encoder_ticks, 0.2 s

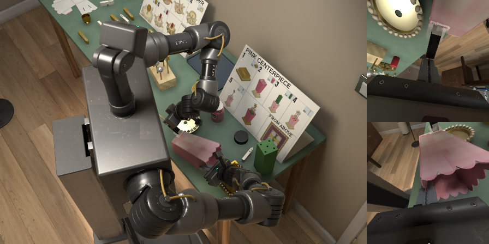R joints 57 -1 -129 72 -9 23 -139, 280 124 45, -47 67 -57, 82 58 0, 2. L joints 72 25 -136 123 -73 -13 -34, 185 334 122, -43 39 -82, -70 -71 3, 3. Torso joints 926. Base. Camera 91 -679 1565, 9 56 -82, 97 -24 -6
2699,2037,576,2862,1949,2307,472,2,2865,2327,500,3453,1223,1902,1664,3,926,0,0,2048

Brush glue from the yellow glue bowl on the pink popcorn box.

2697,2036,576,2857,1949,2314,473,0,2872,2318,512,3439,1222,1930,1666,0,926,0,0,2048
